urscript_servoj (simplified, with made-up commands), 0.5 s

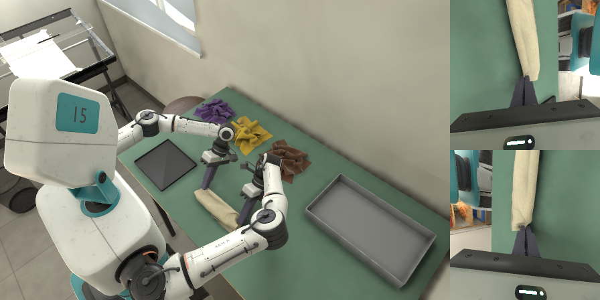R joints 94 21 -115 68 -54 97 -49, 416 -152 22, -57 -1 -82, 82 1 -57, 3. L joints 84 11 -96 61 115 -103 -38, 414 66 22, -57 0 -82, -82 0 57, 3. Torso joints 272. Base. Camera 82 -532 1025, 40 52 -76, 74 -67 -7
right: servoj([1.6473, 0.3643, -1.9992, 1.1908, -0.9373, 1.6870, -0.8568])
right: rq_move(249)
left: servoj([1.4641, 0.1964, -1.6686, 1.0690, 2.0042, -1.8010, -0.6703])
left: rq_move(250)
set_torso([0.272])
set_base([0.000, 0.000, 0.0000])

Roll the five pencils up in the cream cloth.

right: servoj([1.6482, 0.3655, -1.9994, 1.1932, -0.9379, 1.6858, -0.8555])
right: rq_move(223)
left: servoj([1.4636, 0.1887, -1.6710, 1.0583, 2.0047, -1.8081, -0.6700])
left: rq_move(224)
set_base([0.000, 0.000, 0.0003])
